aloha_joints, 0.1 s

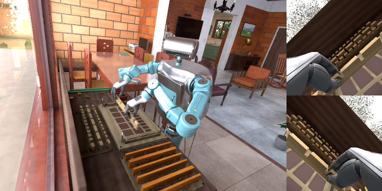R joints 78 36 -64 132 37 -106 75, 491 -125 109, 9 -2 -100, 100 0 9, 5, tips 15 36 124, 24 56 126, 7 56 125. L joints 78 37 -65 132 37 -103 77, 490 120 103, 9 -2 -100, -100 0 -9, 5, tips 15 -36 124, 24 -57 126, 7 -57 125. Torso joints 202. Base. Camera 849 825 586, -47 -79 -40, -88 46 13
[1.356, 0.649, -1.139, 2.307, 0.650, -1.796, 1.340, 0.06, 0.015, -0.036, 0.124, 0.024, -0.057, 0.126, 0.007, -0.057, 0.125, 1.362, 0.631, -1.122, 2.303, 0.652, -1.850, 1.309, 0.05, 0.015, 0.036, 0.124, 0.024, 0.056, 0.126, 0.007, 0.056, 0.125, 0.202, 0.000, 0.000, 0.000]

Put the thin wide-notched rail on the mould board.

[1.301, 0.669, -1.179, 2.359, 0.598, -1.790, 1.383, 0.00, 0.016, -0.048, 0.120, 0.022, -0.050, 0.123, 0.006, -0.053, 0.123, 1.306, 0.644, -1.162, 2.355, 0.595, -1.856, 1.348, 0.00, 0.016, 0.049, 0.120, 0.022, 0.049, 0.123, 0.006, 0.051, 0.122, 0.203, 0.000, 0.000, 0.000]
